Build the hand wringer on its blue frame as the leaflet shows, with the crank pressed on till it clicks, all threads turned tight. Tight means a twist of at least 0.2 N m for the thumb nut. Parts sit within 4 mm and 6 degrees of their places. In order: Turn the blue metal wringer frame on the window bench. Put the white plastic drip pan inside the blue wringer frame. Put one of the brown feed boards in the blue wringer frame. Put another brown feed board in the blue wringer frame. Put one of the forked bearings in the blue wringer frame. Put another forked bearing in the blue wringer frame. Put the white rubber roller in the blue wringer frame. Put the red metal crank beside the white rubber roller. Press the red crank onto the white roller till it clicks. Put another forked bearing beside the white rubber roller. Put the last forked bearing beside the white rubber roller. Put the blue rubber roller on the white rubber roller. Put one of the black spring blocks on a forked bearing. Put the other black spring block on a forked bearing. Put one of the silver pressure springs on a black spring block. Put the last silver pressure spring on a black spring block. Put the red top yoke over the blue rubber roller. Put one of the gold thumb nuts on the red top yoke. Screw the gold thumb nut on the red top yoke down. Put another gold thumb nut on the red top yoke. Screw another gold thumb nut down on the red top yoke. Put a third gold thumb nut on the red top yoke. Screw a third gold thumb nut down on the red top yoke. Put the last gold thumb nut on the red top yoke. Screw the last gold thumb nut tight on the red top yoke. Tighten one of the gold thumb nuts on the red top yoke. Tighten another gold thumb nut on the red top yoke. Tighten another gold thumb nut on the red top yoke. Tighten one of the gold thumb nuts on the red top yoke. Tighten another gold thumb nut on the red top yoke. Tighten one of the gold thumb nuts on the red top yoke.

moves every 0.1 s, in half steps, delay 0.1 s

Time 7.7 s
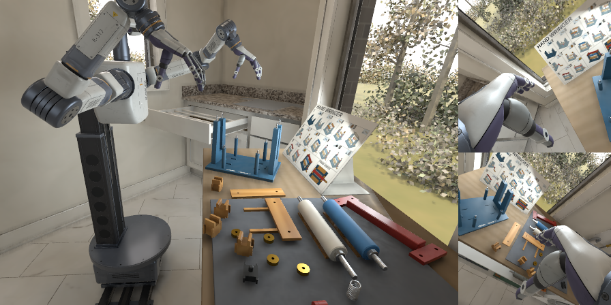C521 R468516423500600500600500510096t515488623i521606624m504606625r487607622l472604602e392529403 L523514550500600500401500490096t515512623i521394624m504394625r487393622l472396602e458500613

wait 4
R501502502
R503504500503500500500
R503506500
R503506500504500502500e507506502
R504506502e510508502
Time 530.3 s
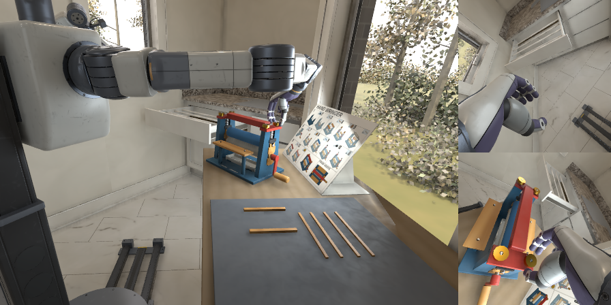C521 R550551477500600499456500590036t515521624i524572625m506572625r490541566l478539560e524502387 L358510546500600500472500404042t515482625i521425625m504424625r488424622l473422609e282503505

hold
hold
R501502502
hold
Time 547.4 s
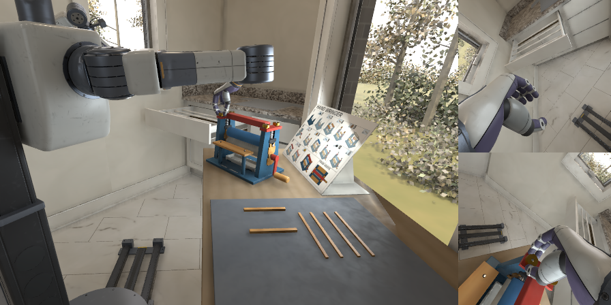C521 R496551512500600499426500567017t515530624i523562625m506563624r491540560l479539554e519500418 L359510546500600500472500404042t515482625i521425625m504424625r488424622l473422609e282504505

R497498503500542500500r500501497l500501498
R497500503500540500500e505478475
R497498503502540499500
R497498503502540499500r499501498l500501499
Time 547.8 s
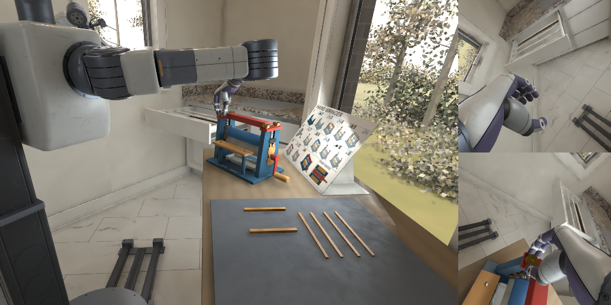C521 R495551512500600499446501584017t515530624i523561625m506563624r491541558l479540552e520496414 L359510546500600500472500404042t515482625i521425625m504424625r488424622l473422609e282503505

R497498503500542500500
R497500503501542502500
R497500503500542500500
R497498503500540500500
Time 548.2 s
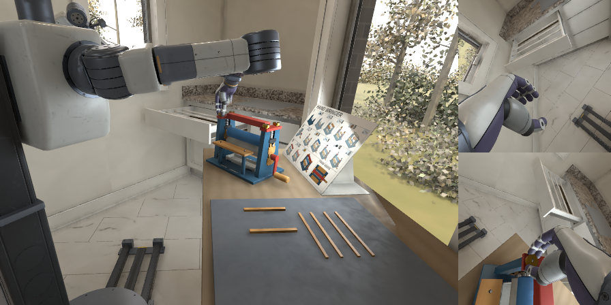C521 R495551512500600500470500595017t514530624i523561625m506563624r490542556l478541551e520493411 L359510546499600500472500404042t515482625i521425625m504424625r488424622l473422609e282503505

R497498503500540500500e494472499
R498500504500540500500
R498500504500542500500
R500500503500542500500
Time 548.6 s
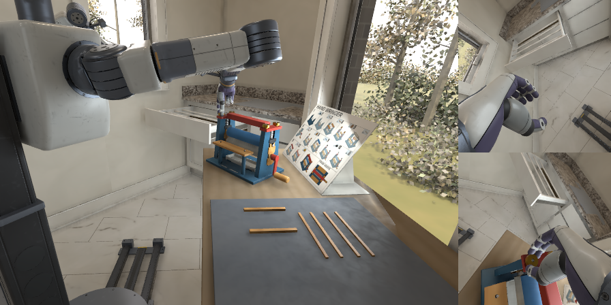C521 R495551513499600499496501600017t513530624i523561624m506563624r490542556l478541551e519488411 L359510546500600500472500404042t515482625i521425625m504424625r488424622l473422609e282503505

R500500503502542499500t507531487r500501499l500501499e490476510
R500500503502538499500
R500498503499526498500
hold
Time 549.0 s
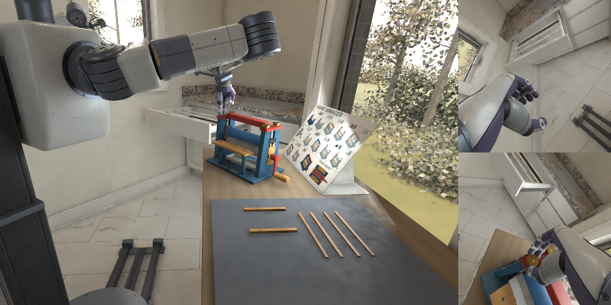C521 R495551513500600500519500598017t512530624i523561624m506563624r490543556l478542551e518485412 L358510546500600500472500404042t515482625i521425625m504424625r488424622l473422609e282503505

R500500503500504500500
Rt510531488
hold
hold
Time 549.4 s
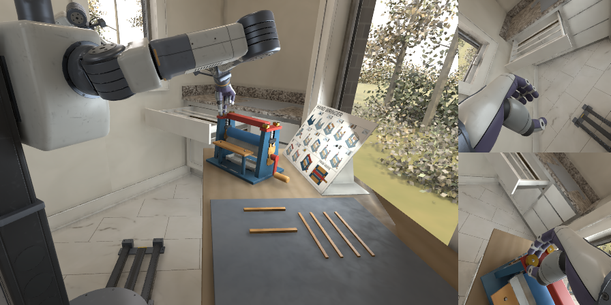C521 R495551513500600500520500598017t512530624i524561625m506563624r490543556l478542550e518485412 L359510546500600500472500404042t515482625i521425625m504424625r488424622l473422609e282503505

R500500503500510500500
R500500503499522498500
R500500503499528498500
R500500503500528500500t510531487
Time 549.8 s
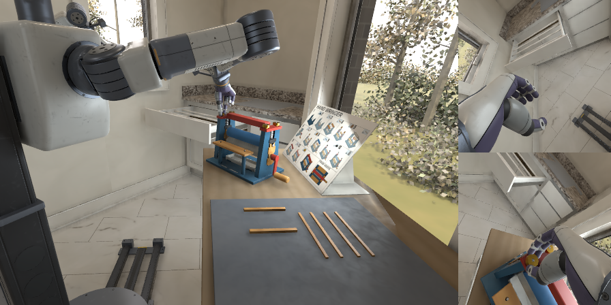C521 R495551513500600500530500595017t513530624i524561625m506563624r490543556l478542550e517484414 L358510546500600500472500404042t515482625i521425625m504424625r488424622l473422609e282503505

R500500503500520500500
hold
hold
hold
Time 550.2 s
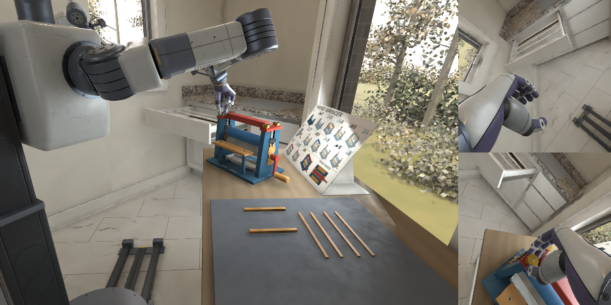C521 R495551513500600500538500592017t512530624i524561625m506563624r490543556l478542550e517484415 L359510546500600500472500404042t515482625i521425625m504424625r488424622l473422609e282503505

R500500503500512500500t512531487
R500500503500522500500e491488515
R500500503500530500500
R500500503500528500500
R500500503500520500500
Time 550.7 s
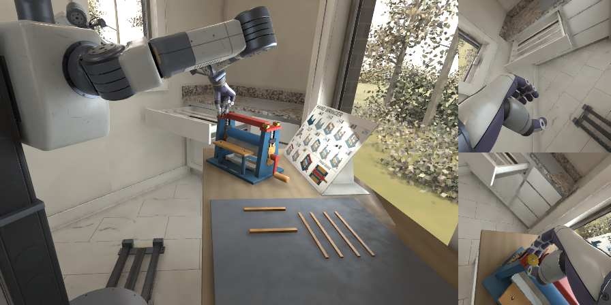C521 R495551513500600500550500587017t513530624i524561625m506563624r490543556l478542550e515482417 L358510546500600500472500404042t515482625i521425625m504424625r488424622l473422609e282503505

hold
hold
Rt512532486i497488495
hold
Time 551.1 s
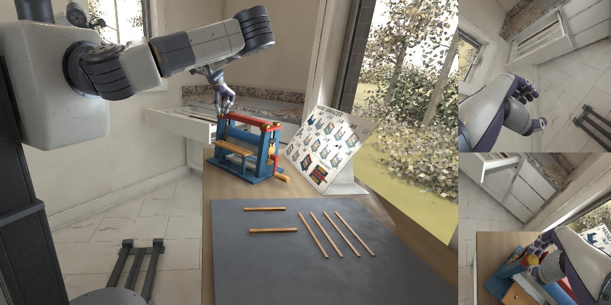C521 R495551513500600500555500584017t513530624i524561625m506563624r490543556l478542550e515482418 L358510546500600500472500404042t515482625i521425625m504424625r488424622l473422609e282503505

Rt507517495i499494498m500492497
R501500502t499500500i501500500m500499500
Rt500498500i500502500m500502500
Rt500496500i500504500m500504500
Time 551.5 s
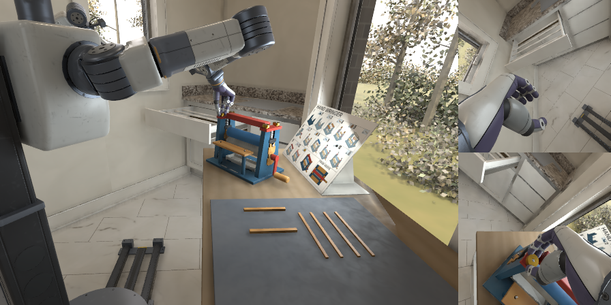C521 R495551513500600500555500584020t512528624i524561625m506564625r490543556l478542550e515482418 L358510546500600500472500404042t515482625i521425625m504424625r488424622l473422609e282503505

Rt502492500i500510501m500509500r500499502l500499501
Rt503492500i500510501r500498506l501498505
Rt502496500i500506500m500504500r500499505l500499504
Rr500499503l501498504
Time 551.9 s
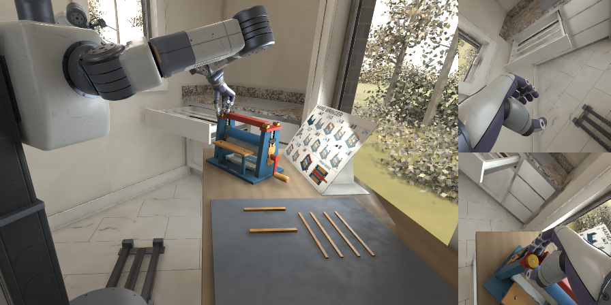C521 R495551513500600500555500583037t514520624i524572625m506573625r490541559l478540553e515482418 L358510546500600500472500404042t515482625i521425625m504424625r488424622l473422609e282503505

Rt500501500r500500502l501499504
Rt500501500r500500502l501499504
Rr500500502
Rr500500502
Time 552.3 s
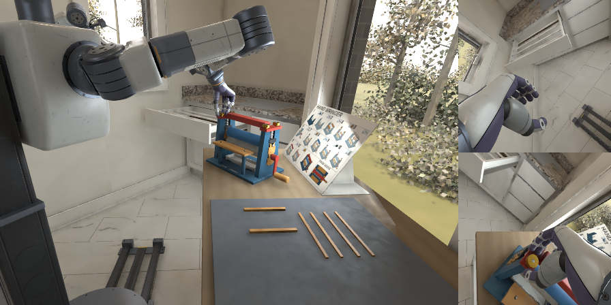C521 R495551513500600500555500583036t515521624i524572625m506573625r490541563l479539558e515482418 L358510546500600500472500404042t515482625i521425625m504424625r488424622l473422609e282503505

Rr500500502l500500501
R500500500500494500500r500500502
R500500500500466500500r500500502
R500500500498434501500
R502500499500414500500e519522461
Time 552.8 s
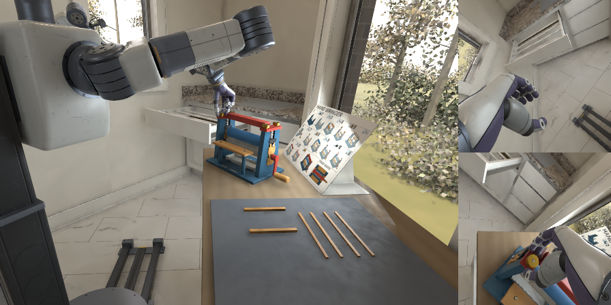C521 R495551513500600500544500590036t515521624i524572625m506573625r490541566l479539559e517484415 L358510546500600500472500404042t515482625i521425625m504424625r488424622l473422609e282503505

R503500500501410502500
R501498502503414500500
R501498502503416500500e515558493
R501498502502414499500e514580504
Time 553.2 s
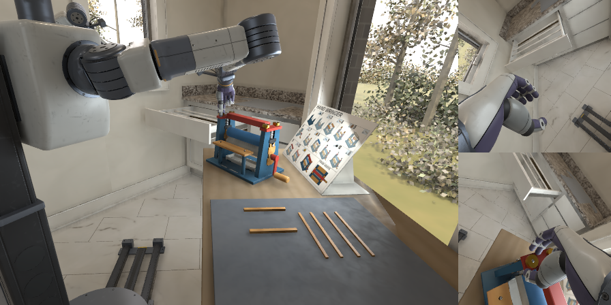C521 R495551513500600499489501599036t515521624i524572625m506573625r490541566l479539559e520490411 L359510546500600500472500404042t515482625i521425625m504424625r488424622l473422609e282503505

R503502500500408500500
R502502499500404500500
R500502500501402502500
R497498500501422502500
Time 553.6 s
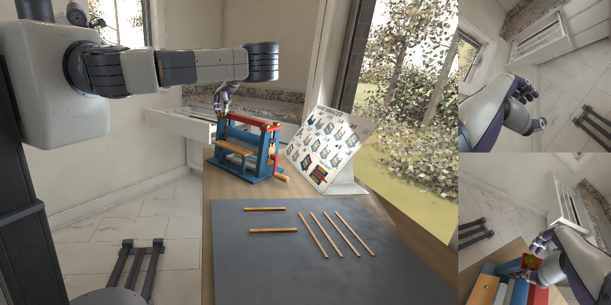C521 R496551513500600499436501577036t515521624i524572625m506573625r490541566l479539559e519502417 L359510546499600500472500404042t515482625i521425625m504424625r488424622l473422609e282503505

R497500503501456502500
hold
R502500499
hold
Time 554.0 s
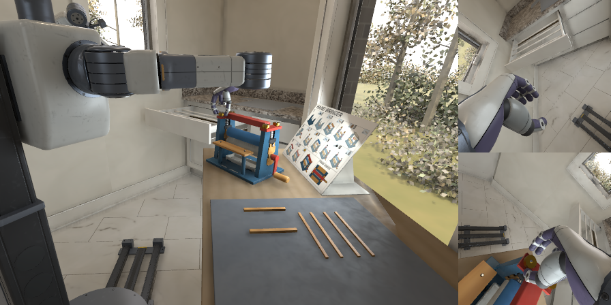C521 R495551513499600500417500556036t515521624i524572625m506573625r490541566l479539559e518504422 L358510546500600500472500404042t515482625i521425625m504424625r488424622l473422609e282503505

hold
hold
hold
R501500502
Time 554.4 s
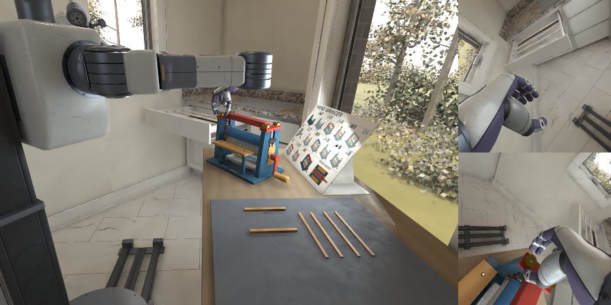C521 R495551513499600500417500556036t515521624i524572625m506573625r490541566l479539559e518504422 L358510546500600500472500404042t515482625i521425625m504424625r488424622l473422609e282503505

hold
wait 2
R499502498500500497500t500511500i500490500m500489500
R498502494
Rt500505500i500495500m500496500
